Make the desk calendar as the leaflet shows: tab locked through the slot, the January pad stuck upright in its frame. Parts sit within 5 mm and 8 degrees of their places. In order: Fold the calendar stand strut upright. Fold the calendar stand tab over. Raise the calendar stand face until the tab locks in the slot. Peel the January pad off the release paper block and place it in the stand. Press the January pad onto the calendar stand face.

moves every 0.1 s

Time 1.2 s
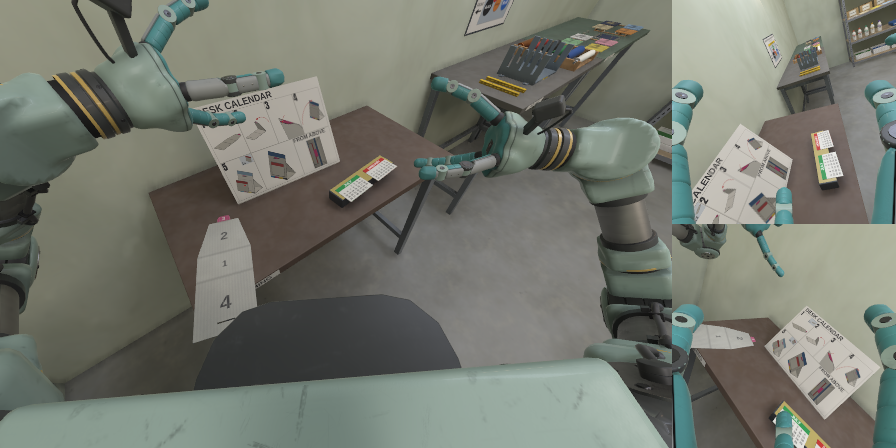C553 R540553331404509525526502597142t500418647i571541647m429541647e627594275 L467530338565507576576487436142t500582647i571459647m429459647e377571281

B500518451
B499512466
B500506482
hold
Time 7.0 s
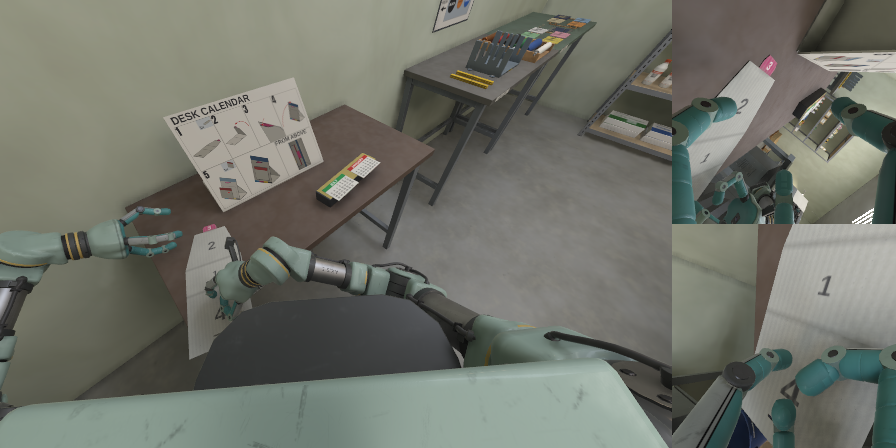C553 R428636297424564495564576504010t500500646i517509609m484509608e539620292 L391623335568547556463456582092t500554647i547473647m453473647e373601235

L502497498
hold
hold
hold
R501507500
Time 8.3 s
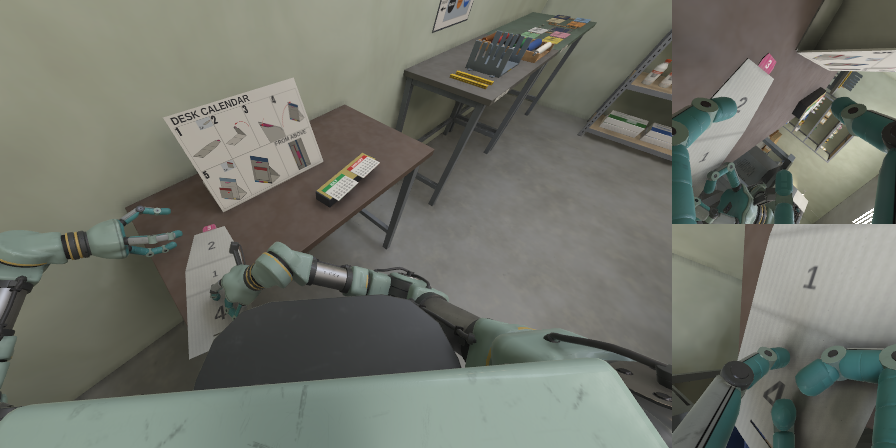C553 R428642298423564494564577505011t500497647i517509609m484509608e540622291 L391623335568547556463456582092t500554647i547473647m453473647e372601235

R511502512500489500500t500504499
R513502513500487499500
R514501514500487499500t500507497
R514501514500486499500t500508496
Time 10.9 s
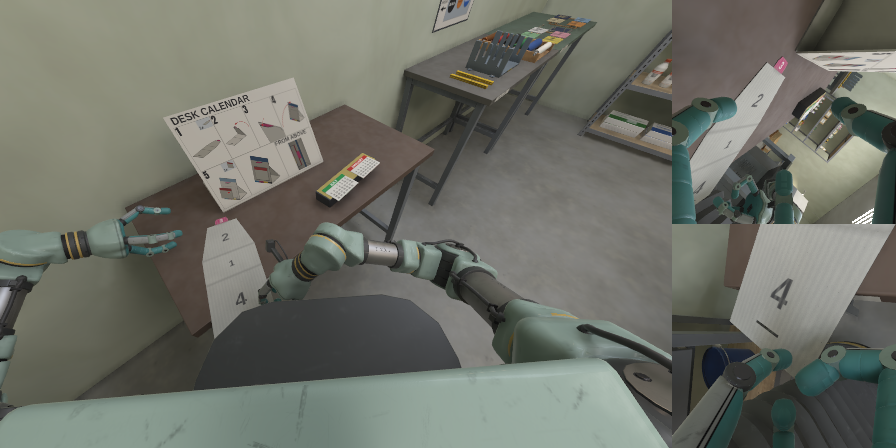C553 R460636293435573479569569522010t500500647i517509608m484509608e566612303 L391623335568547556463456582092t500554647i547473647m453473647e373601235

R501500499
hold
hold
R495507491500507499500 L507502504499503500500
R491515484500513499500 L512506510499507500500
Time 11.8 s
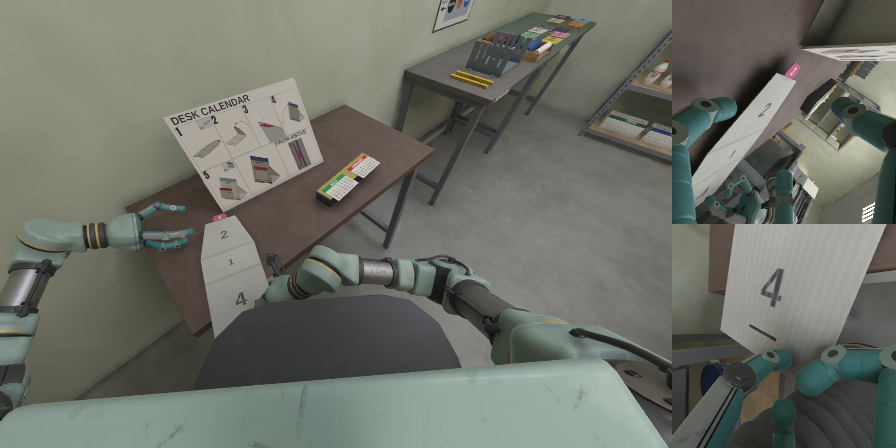C553 R457644289434574487572568513010t500500647i517509608m484509608e564618296 L397627341574547547473456586092t500554647i547473647m453473647e374600245

L525507517
L531503517e514510523
L534500516e515513517
R501498499 L532498514e514513515
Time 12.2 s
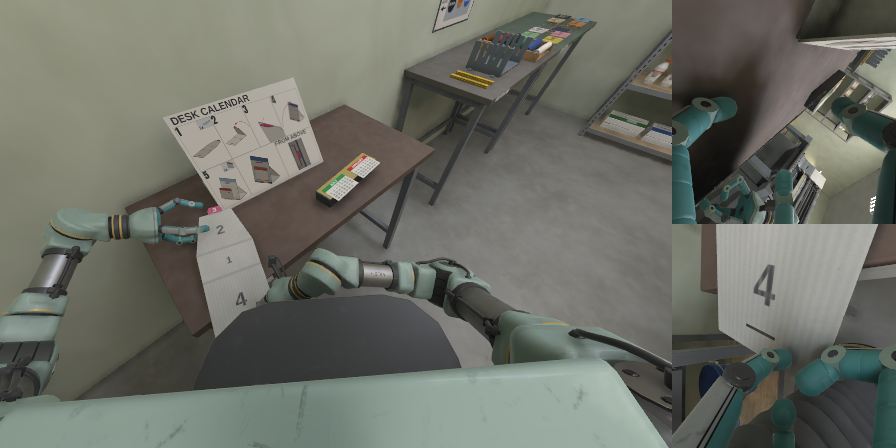C553 R457646288433574488572568513010t500500647i517509608m484509608e565619295 L406629346577547542479457588092t500554647i547473647m453473647e378603253

R500492500 L522498510
R499483502 L512498505
R496472510
R492465520
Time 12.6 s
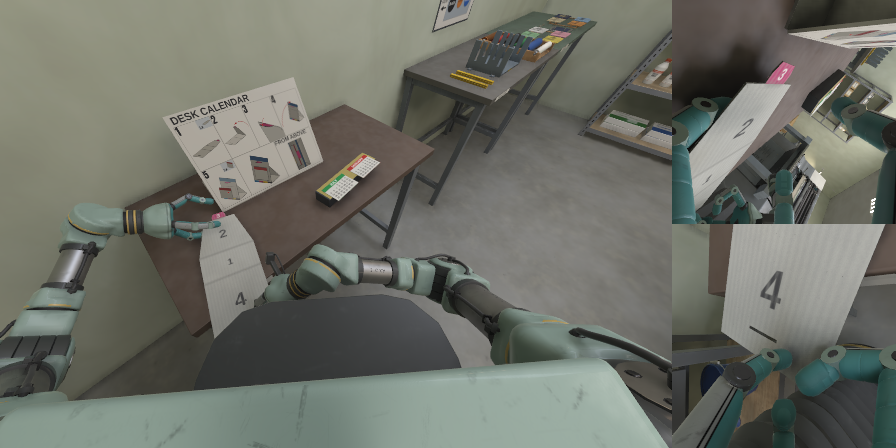C553 R456641289433574487572568513010t500500647i517509608m484509608e563617298 L411629349577548542479456588092t500554647i547473647m453473647e380605255

R486471533
R482481542
R479492548
R478497550e477486512
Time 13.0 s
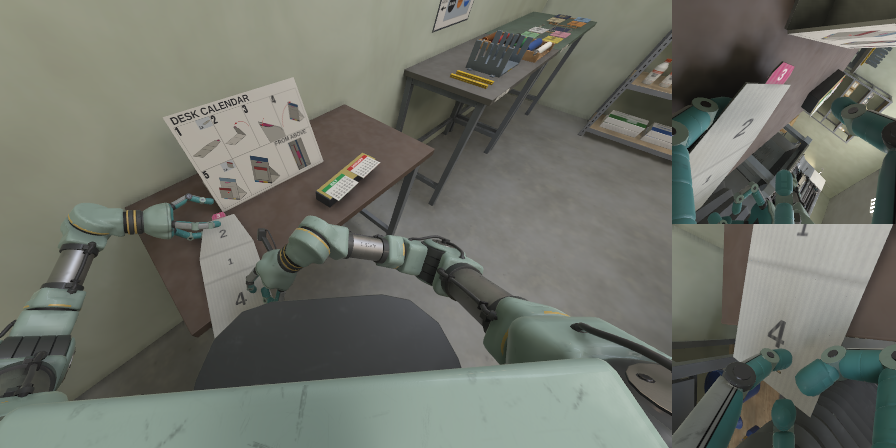C553 R451634302434574487573568513010t500500647i517509608m484509608e558610305 L411629349577547542479456587092t500554647i547473647m453473647e380605255

R477498551
R478500549
R480503546
R483509540
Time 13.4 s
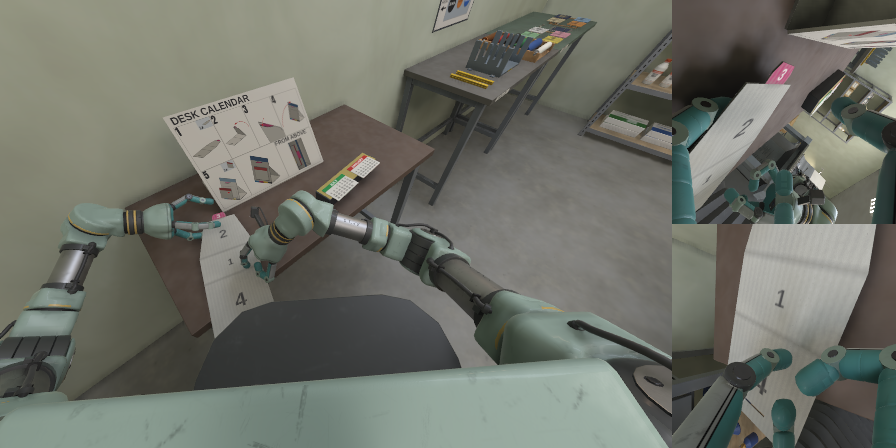C553 R444635318434574487572568513010t500500647i517509608m484509608e550605309 L411629349577547542479456587092t500554647i547473647m453473647e380605255

R487512530
R492515518
R496515508
R500516502
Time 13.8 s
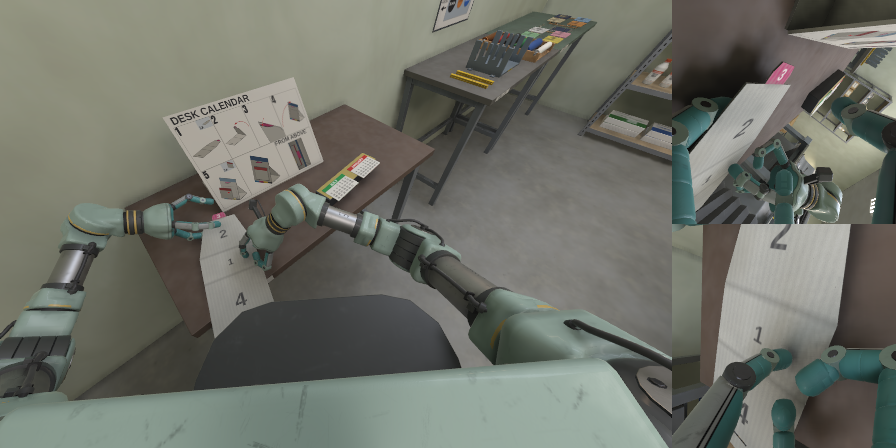C553 R440640326434574487572568513010t500500647i517509608m484509608e545604309 L411629349577547542479456587092t500554647i547473647m453473647e380605255

R501515500
R501513499
R501510499t500501500
R501510499
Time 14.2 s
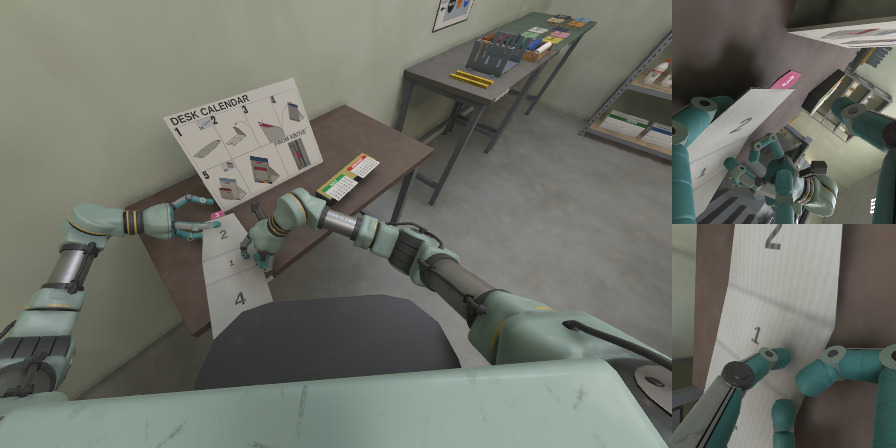C553 R439642327433573488571569514011t500498647i517509608m484509608e544605309 L411629349577548542479456587092t500554647i548473647m453473647e379605255

Rt500503499
hold
Rt500504499 Li498499500
hold
Rt500504499
Rt500504498
Rt500505498 L500500500i498500500
hold
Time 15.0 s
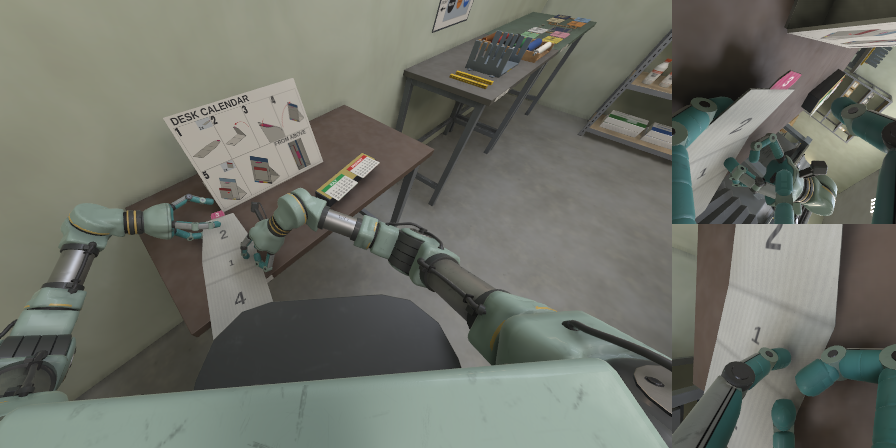C553 R439642327432572487571569514010t500499647i517509608m484509608e544606309 L411629350577547542479456587092t500554647i547473647m453473647e379605256

hold
Rt500505498
hold
Rt500506498
hold
L502495501500501501500i499501500
Rt500506497 L504488503500502501500
L506478503500502502500
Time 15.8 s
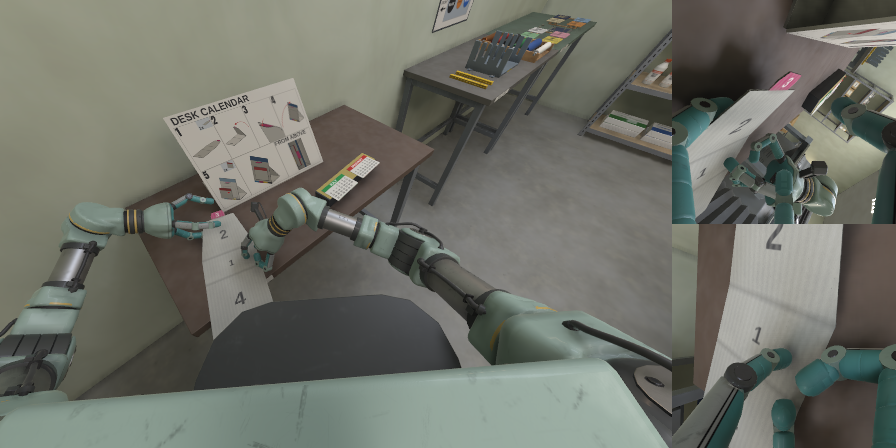C553 R439642328432572487571569514010t500499647i517509608m484509608e544606309 L411629350577548542479456588092t500554647i547473647m453473647e379604257

L509469501499501504500
L513463495498500505500
Rt500506497 L516460489497500505500
L520461483497500505500
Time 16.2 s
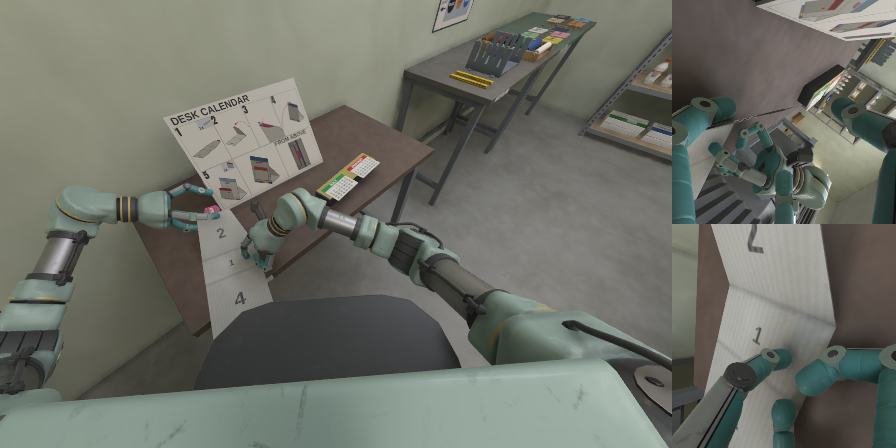C553 R439642327432572487571569514010t500500647i517509608m484509608e544606309 L414618349575552540483457588092t500554647i547473646m453473647e376600257

L522465477497500505500
L525471471497500505500e491494487
L526477467497500504500
L526483464
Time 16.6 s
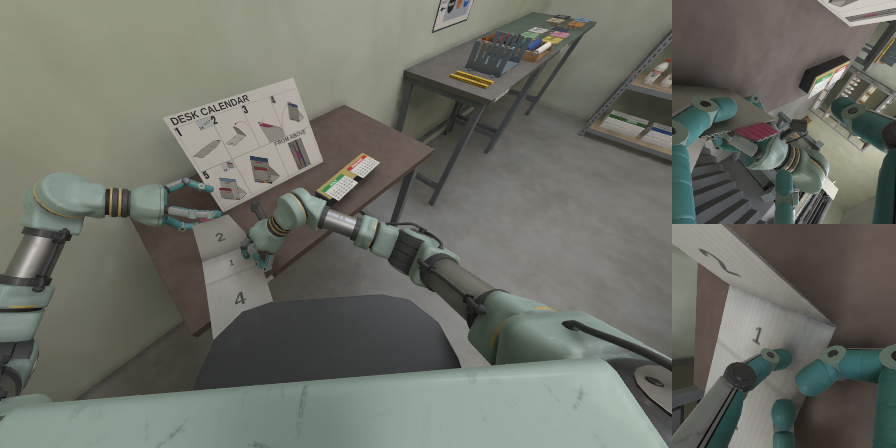C553 R439642327432572487571569514010t500500647i517509608m484509608e544605309 L422608341572558539485459590092t500554647i547473646m453473647e373597252

L525489464
Rt500506496 L524494465500501500500
L522499468
Rt500507496 L518498473
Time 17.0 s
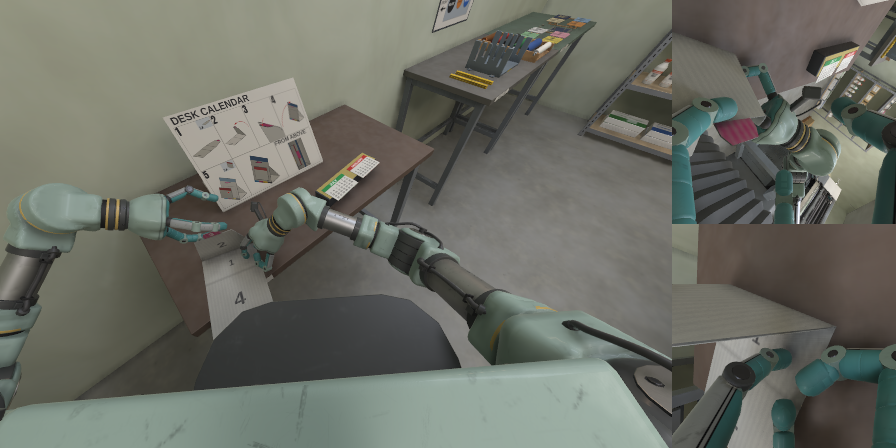C553 R439642328432572487571569514010t500499647i517509608m484509608e544605309 L429605330571559538486459590091t500554647i546474647m453473647e371598245

L513493480
L509490485i499499501
L507491487e500501495
L507496487i500499500
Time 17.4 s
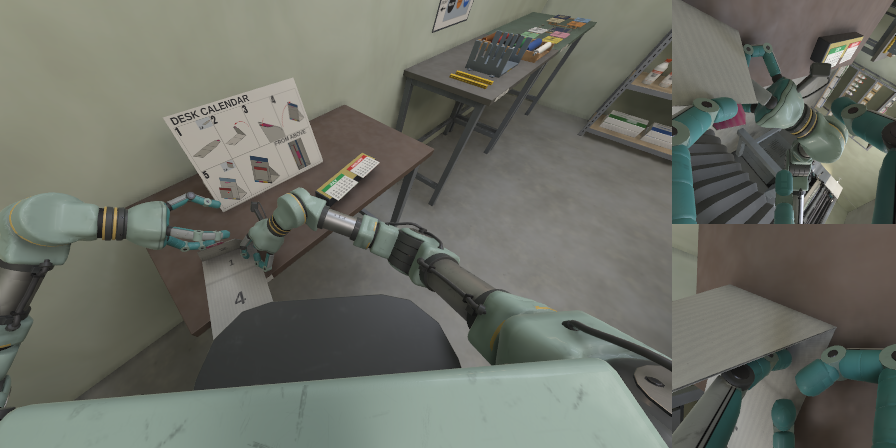C553 R439642328432572487571569514010t500499646i517509608m484509608e544605309 L433603324571559538486459590091t500554647i546473647m453473647e371598241

Rt500508497 L506501489
L504505492
L503507495i500498500
L502508497i500497500
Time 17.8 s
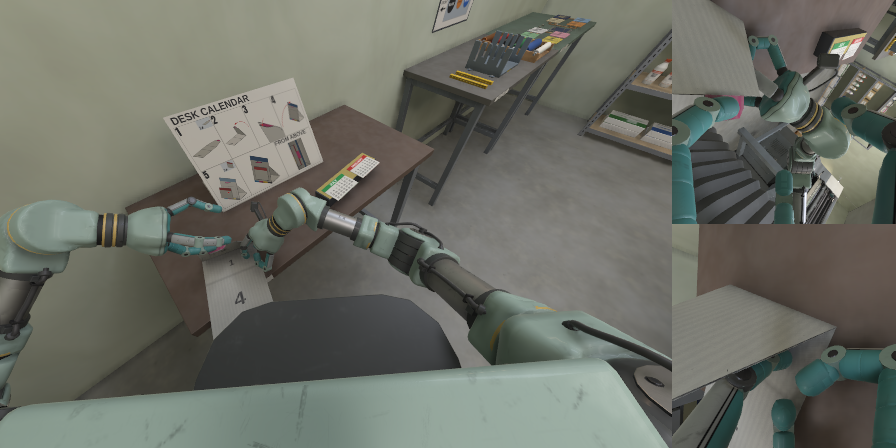C553 R439642328432572488571569514010t500500647i517509608m484509608e544606309 L434604321572559538486459590091t500554647i546475647m453473647e371599239

L501507499i501496500
L500506501
Li503496500
L500504502
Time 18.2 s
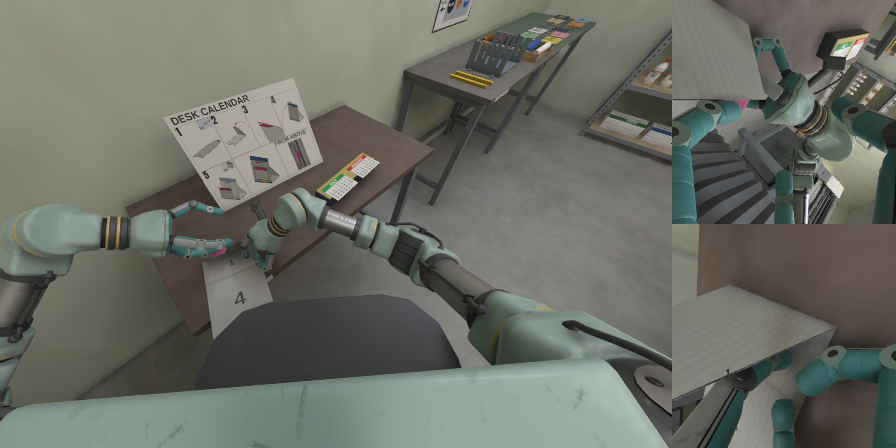C553 R439642328432572488571569514009t500500647i517509608m484509608e544606309 L434606321571559538486459590089t500554647i542475646m453473647e372600238

L500505503i507495500
Rt500508496 Li508495500
Li510495501
Li512495501
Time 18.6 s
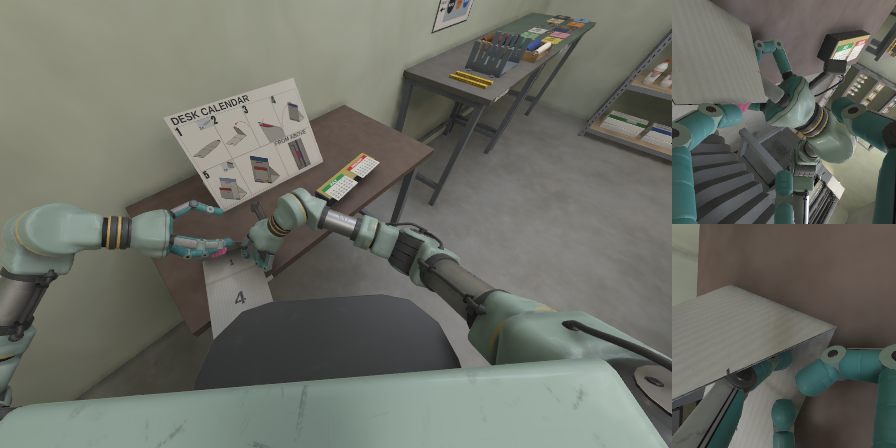C553 R439642328432572488571569514009t500500647i517509608m484509608e544606309 L434606321571559538486459590088t500554647i540474646m453473647e372600239

Li514495501
Rt500508495 Li515495501
Li513497500
Li499502500
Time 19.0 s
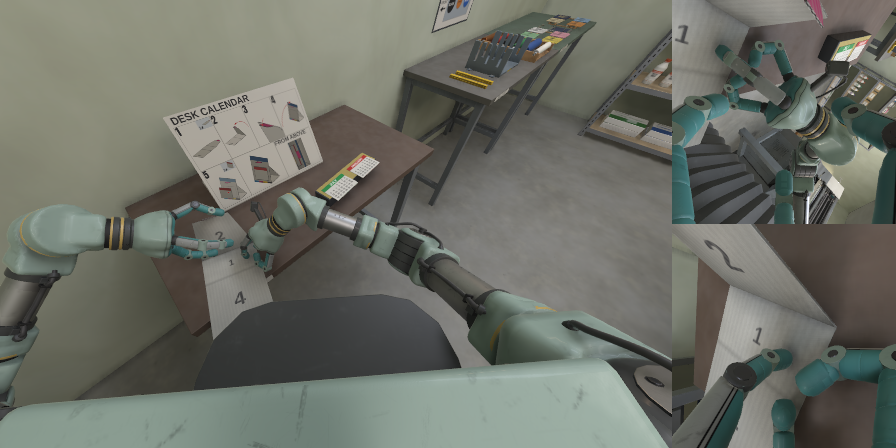C553 R439642328432572487571569514009t500500647i517509608m484509608e544606309 L434607321572559538486459590097t500554647i553469647m453473647e372601238

Li494504500
hold
hold
hold
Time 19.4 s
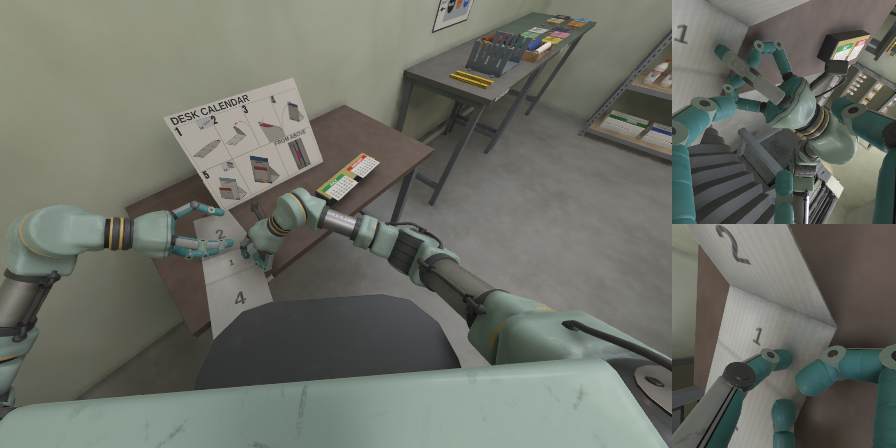C553 R439642328432572487571569514009t500500646i517509608m484509608e544605309 L434607321572559538486459590093t500554647i548473647m453473647e372601238

L488502498502503501500
L474504497505506501500
L457507503508508503500
L449509512510509504500
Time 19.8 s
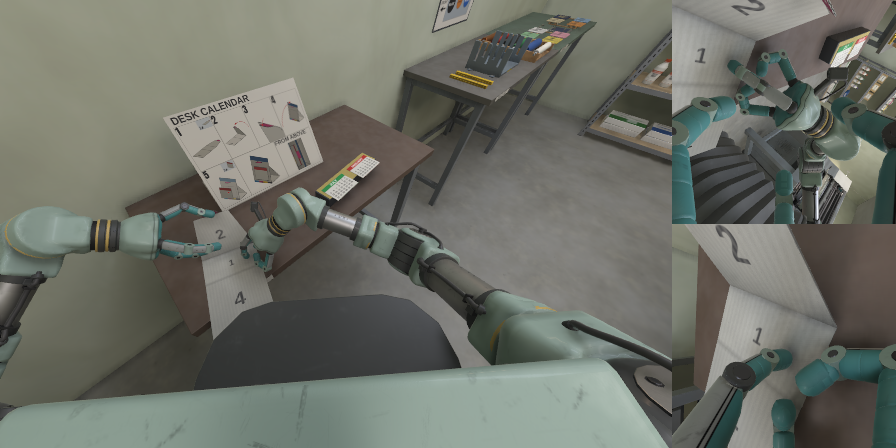C553 R439642328432572487571569514009t500500646i517509608m484509608e544605309 L425609321573558537492454588092t500554647i547473647m453473647e370598235

L446513524511509505500e493487511
L449518532511509505500e497491523
L456528536511509505500e503499530
L464537535510508505500
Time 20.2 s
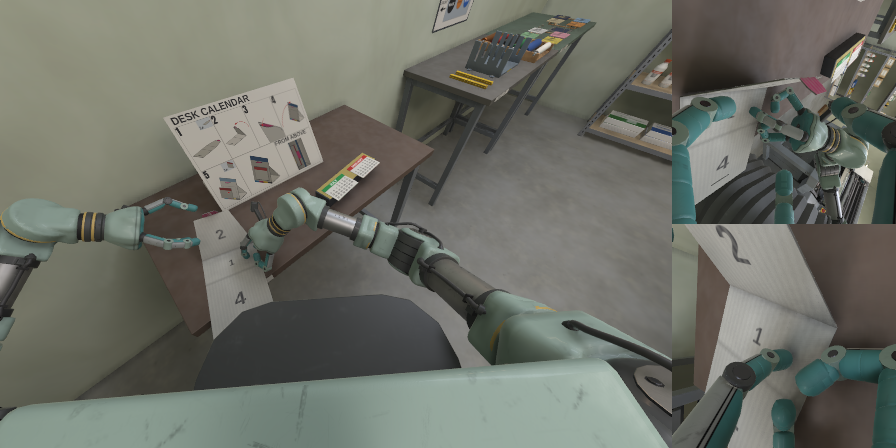C553 R439642328432572487571569514009t500500646i517509608m484509608e544605309 L409616332574557536504443582092t500554647i547473647m453473647e369595240

Rt500508496 L475542526511509506500
L486540514513510507500
L498531499516512509500
L508521487518513509500
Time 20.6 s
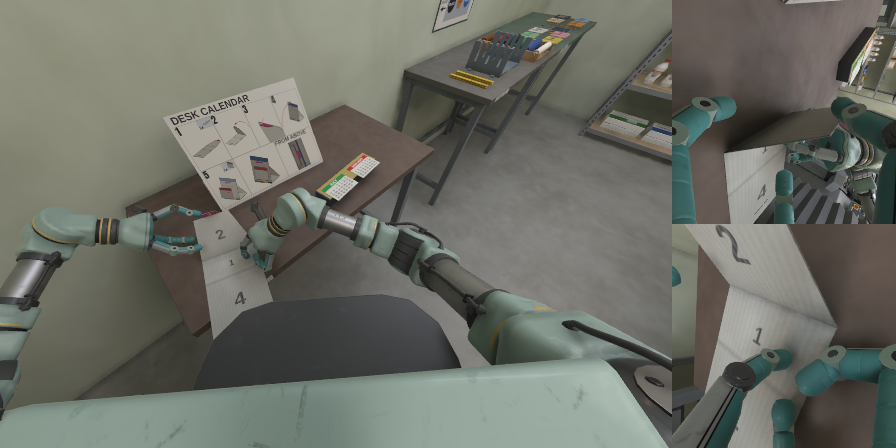C553 R439642327432572487571569514009t500500646i517509608m484509608e544605309 L404628336574557536518433572092t500554647i547473647m453473647e371597246

Rt500508497 L514509481519513510500
L516500479518514509500
L515495480518514509500
L514496482518515509500
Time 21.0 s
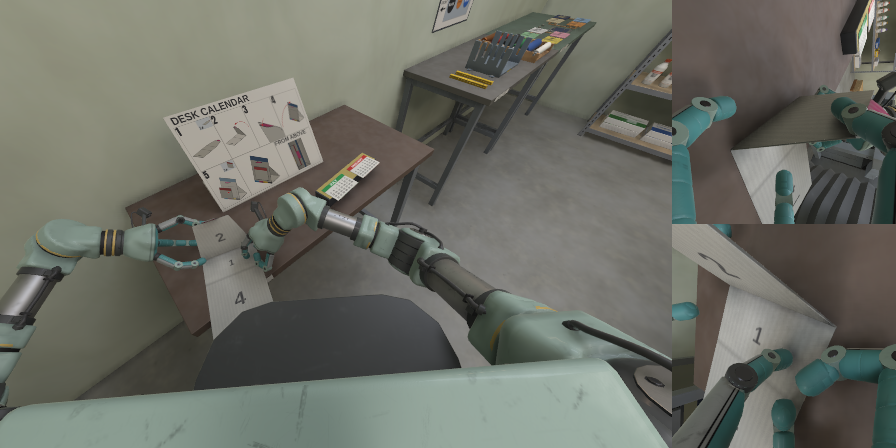C553 R439642328432572487571569514010t500500647i517509608m484509608e544605309 L409629329574557536535422552092t500554647i547473647m453473647e371598239

L513499484519514509500
Rt500507495 L512502486519514509500e502505487
L511504489519514509500
L509506493518515509500
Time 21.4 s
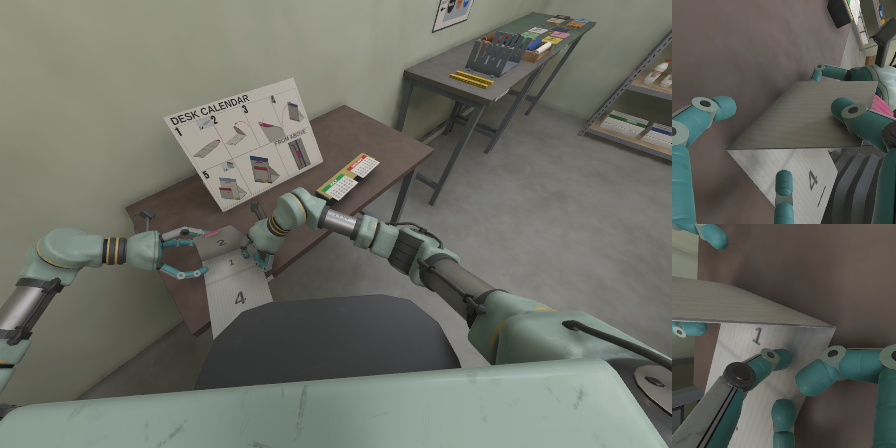C553 R439642328432572487571569514010t500500647i517509608m484509608e544605309 L413630325573557537550418528092t500554647i547473647m453473647e371599234

L506508498517514509500
L503510503516513508500
Rt500508496 L501509505513510506500t500500499
L500507505510508505500
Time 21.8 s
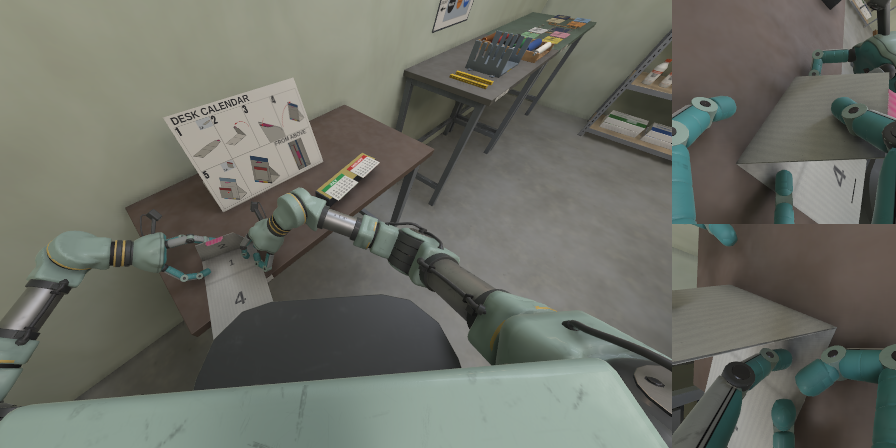C553 R439642328432572487571569514010t500500646i517509608m484509608e544605309 L414633326574557536559420506092t500554647i547473647m453473647e372600234

L500506503
L500505502
L500504501
Lm500497500
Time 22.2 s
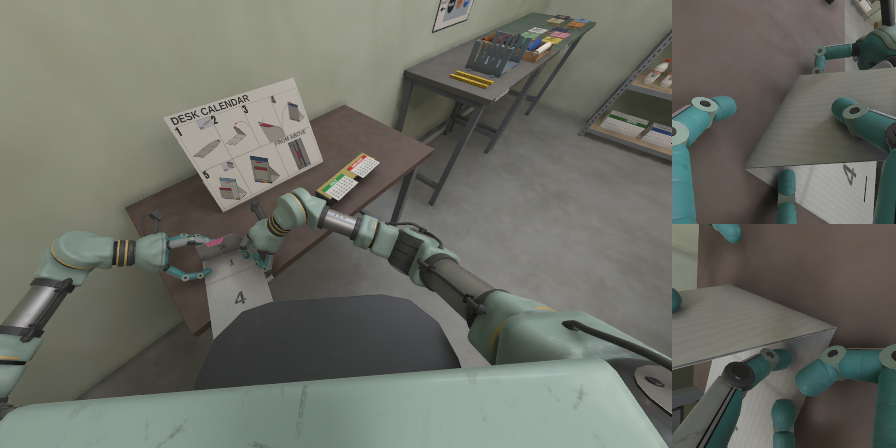C553 R439642328432572487571569514010t500500646i517509608m484509608e544605309 L413635327574557536561421501091t500554646i547473647m453477646e372601235

Lm500495500
hold
Lm500493501
Rt500509496 Lt500500501
R504505496 Lm500492501
R507496493500500499500 Lm500491501
R513488489503499500500 Lm499490500
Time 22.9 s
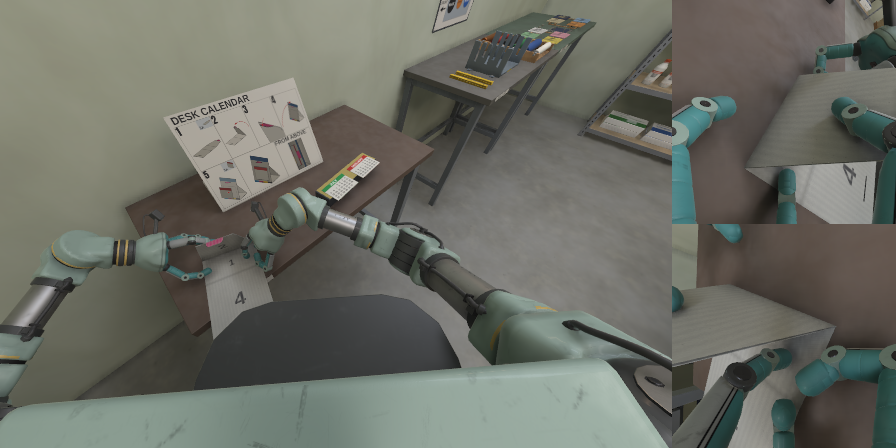C553 R440641327432573488571569514009t500500647i517509608m484509608e545605309 L413635326574557535561421502091t500554647i547473647m453477647e372600235

R521482488508496503500
R526479489513493506500t500501499 Lm500489500
R528482492516492508500t500494503e536507496 Lm500488500
R527486493516491509500t500493504 Lm500487500
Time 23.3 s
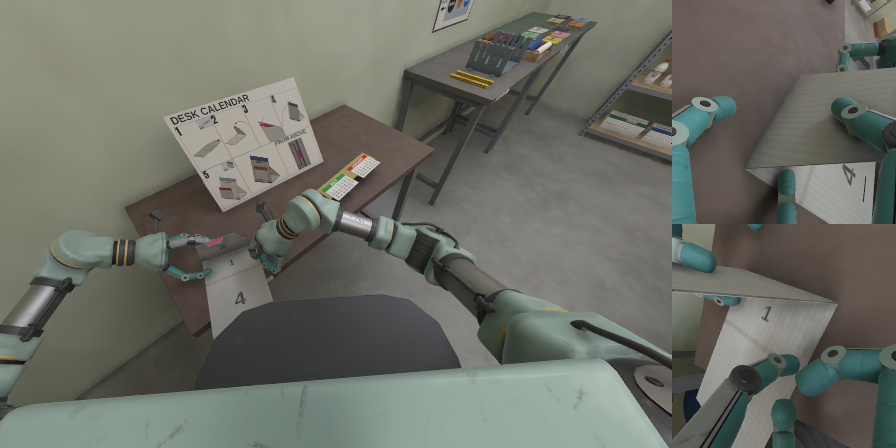C553 R447636324430570492567570526013t500506644i517509608m484509608e555606309 L414634326574557535561421502092t500554647i547473647m453476647e372600235

R527489495516491509500t500494503 Lm500487500
R522491496513493507500 Lm500487500
R514494497 Lt500501500m499486500
R506496498504498502500 Lt500501499
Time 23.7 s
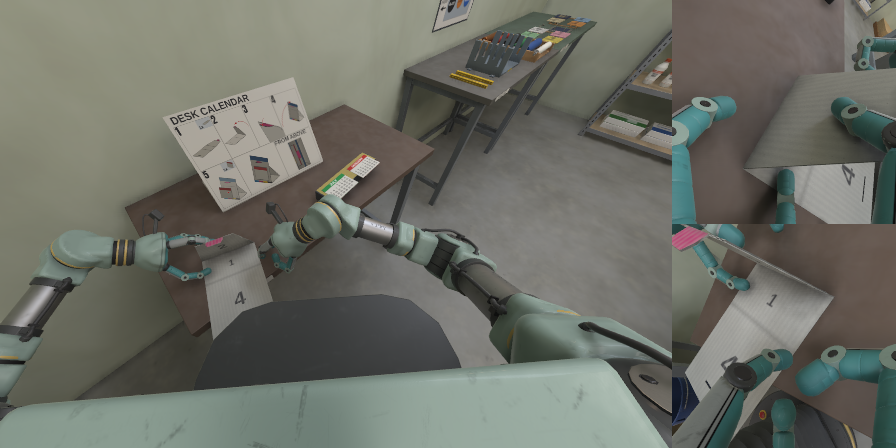C553 R454633323424565497558570542010t500500647i517509608m484509608e565608307 L414634326574557535561421502092t500554647i547473647m454476647e372600235

Lm499485500
L500503500m499485499
hold
Lm499484499
hold
R501500500 Lm499483499
Lt500499500
hold
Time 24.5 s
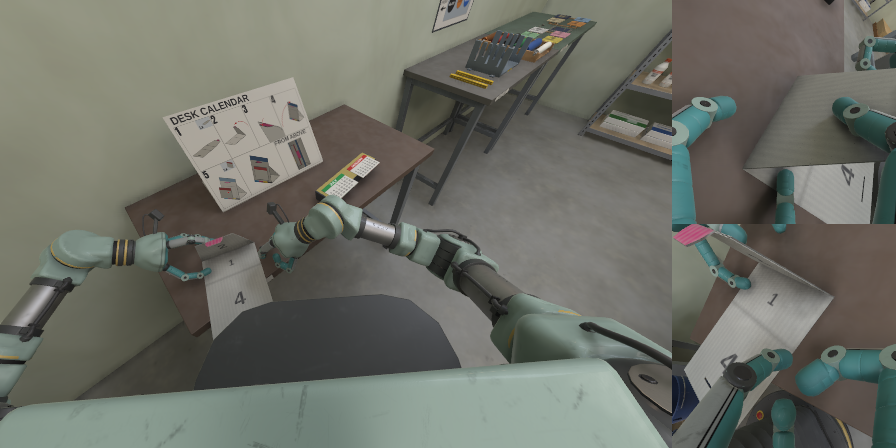C553 R454633323424565497558570543010t500500647i517509608m484509608e565608306 L414634326574557535560420502092t500554646i547473647m454475646e372600235

R500499500 Lm498482499
hold
Lt500500501m498482499
Lm498481499
Rt500499500
Rt500488504i503502511m497502511
Rt500461509i517510531m483510531 Lm498480499
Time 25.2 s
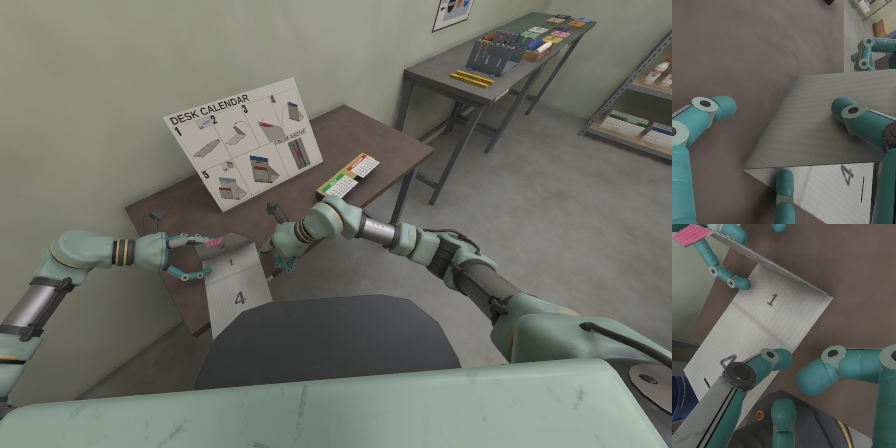C553 R454633323424565497558570543011t500498648i517510610m483509610e565608307 L414634326574557535560420502092t500554647i547473647m454474646e372600235

Rt500435504i540523538m460523538
Rt500438498i549528527m451528527
Rt500453491i536521510m464521510
Rt500476493i521512499m479513500 Lm498480499
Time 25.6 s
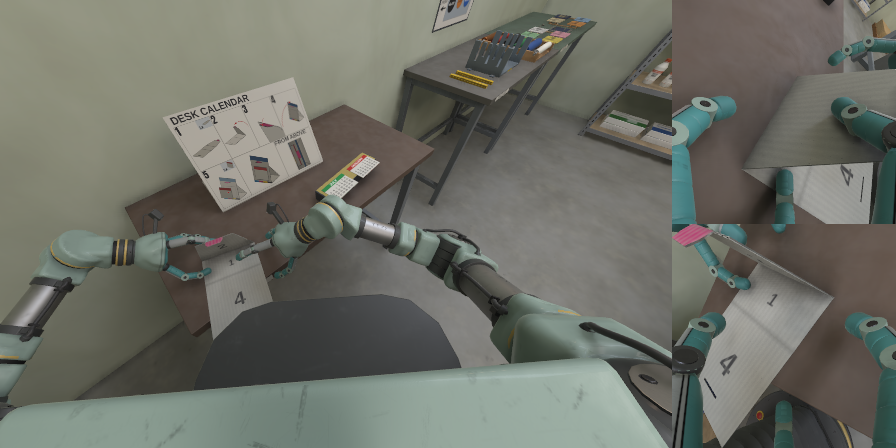C553 R454633323424565497558570543128t500429651i563536648m438536648e565608307 L414634326574557535560420502092t500554647i547473647m454474647e372600235

Ri508505498 Lt500500499
Lm497479498
R501499499t500505500i497498500m503498500
R502498496502499501500t500515500i490494500m510494500
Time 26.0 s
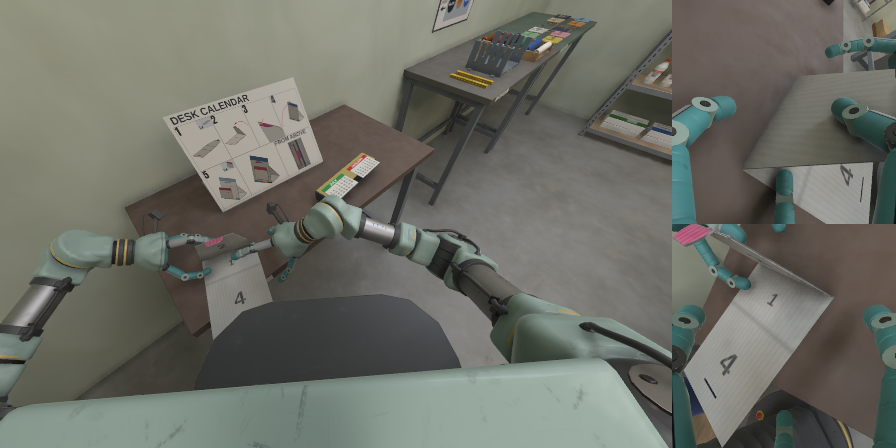C553 R454633323424565497558570543142t500421647i568539647m432540647e565608307 L414634326574557535560420502092t500554646i547473647m454474647e372600235

R504496492504498503500t500513500i490494500 Lm497479498
R505495487507496504500t500509499i491495499m508495499
R506494484509495505500t500505499i491495499m508495499
R507493482511494506500t500504500i490495500m509494500 Lm497478498
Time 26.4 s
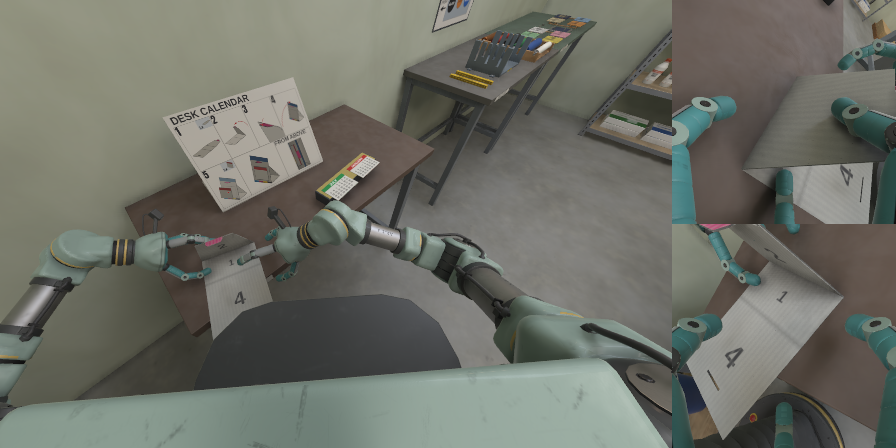C553 R455631319421562498553568551114t500435647i556532646m443533647e568610305 L414634326574557535560420503092t500554646i547473647m454474647e372600235

R507492482511494506500t500505500i489494500m510494500
R507492482511494506500t500506500i489494500m510494500 Lt500501501
R507492481511494506500t500507500i490494500m510494500
R507493482511494506500t500508500i496497500m510494500
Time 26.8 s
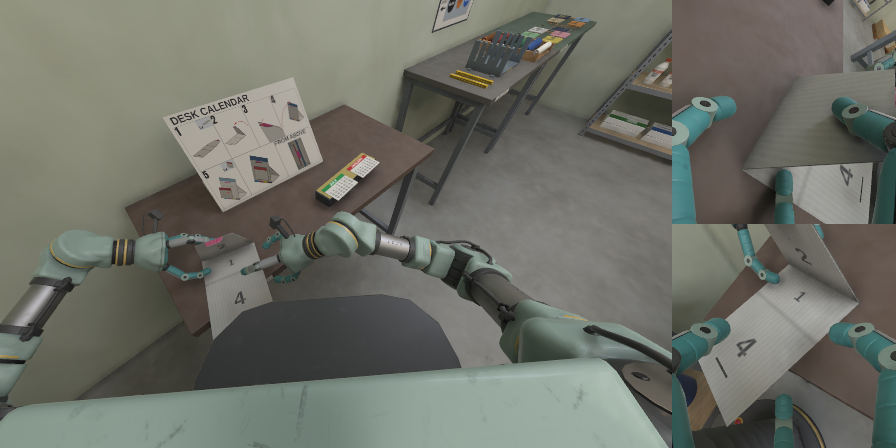C553 R457629313417556501544564563091t500442647i543525646m455526647e573612302 L414634326574557535560420503092t500554647i547473647m454474647e372600235

R507494481511494506500t500508500i496497500m504498500
R507496482511494506500t500508500i496498500m504498500
R507498482511494506500t500508500i496498500m503499500 Lm496478498
R507501483511494506500t500500499i495497500m505497500 Lm496478497
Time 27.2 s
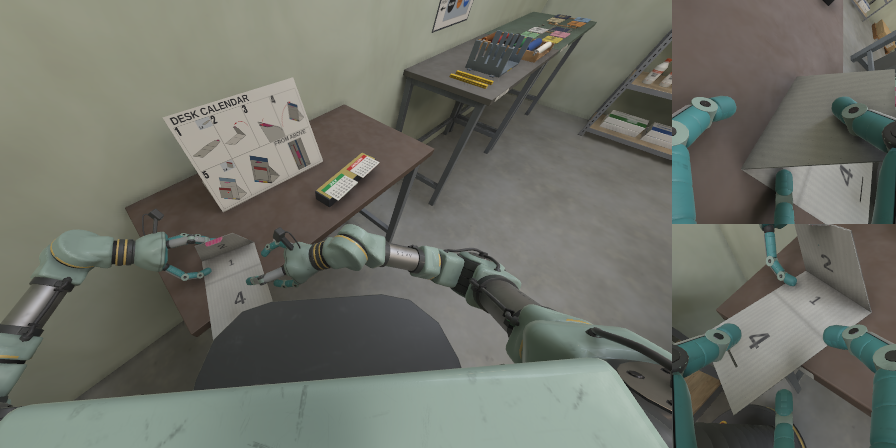C553 R459628307414550502536558573078t500451647i540523647m460523647e577614299 L413634326574557535560420503092t500554647i547473647m454474647e372600235

R508505483511494506500t500512499i481489496m519489496 Lt500500499
R508511484511494506500t500502500i497498500m503498500
R508517485511494506500t500515498i487493497m513492497 Lm496478497
R508525487510495506500t500498500i510506501m491505501
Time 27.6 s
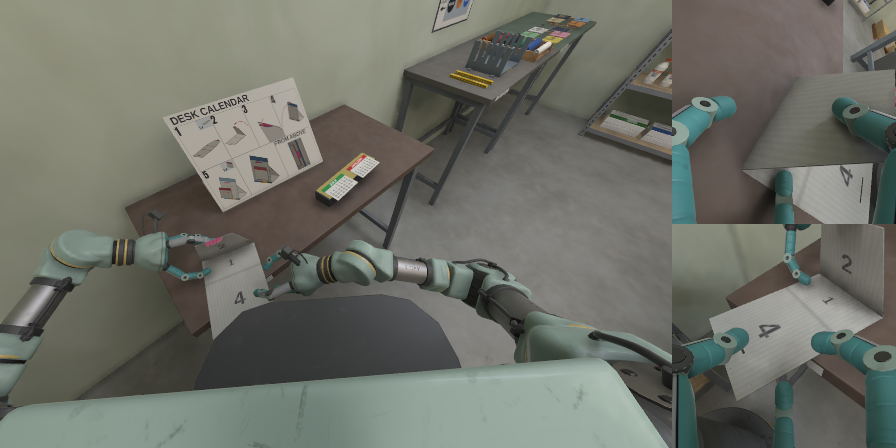C553 R461632302410544502527551582055t500460646i529517645m471517645e582617293 L413634327574557535560420503093t500554646i547473647m453473646e372600235

R506529489509496505500i508505501 Lm496478498
R496523488506497503500t500494501
R483511487
R474501486501499501500 Lm496478498
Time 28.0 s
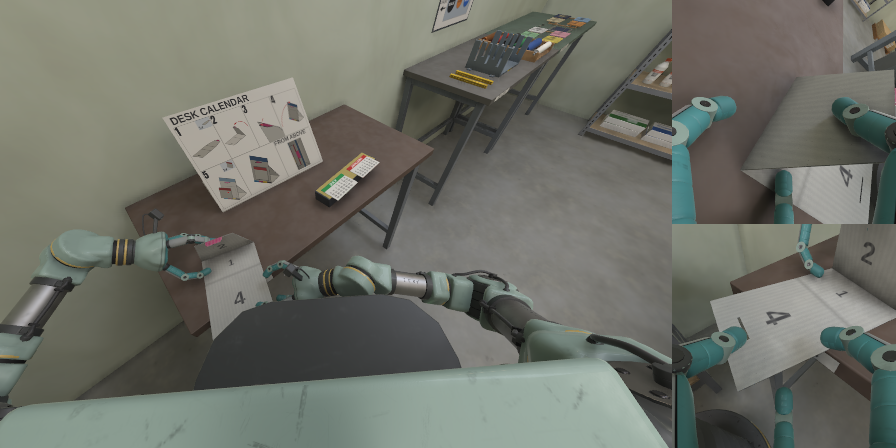C553 R459638299409541501522546586072t500455646i538522646m462522646e583620288 L413634327574557535560420502093t500554646i547473647m453473646e371600236

R473495487
R480483492 Lt500500501
R488470496
R493461503 Lm495478498
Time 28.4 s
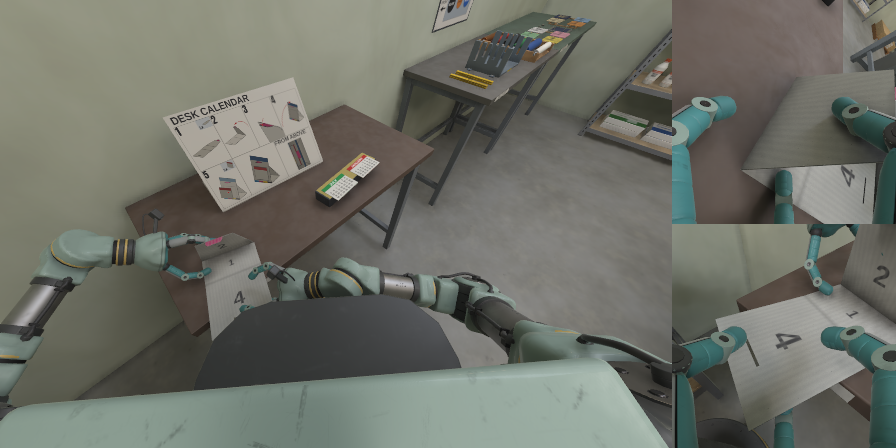C553 R453634296409540501522546586073t500455646i538522646m462522646e576623288 L414634327574557535560420503093t500554647i547473647m454473646e372600236

R494460507
R491462511
R488465513
R484468515
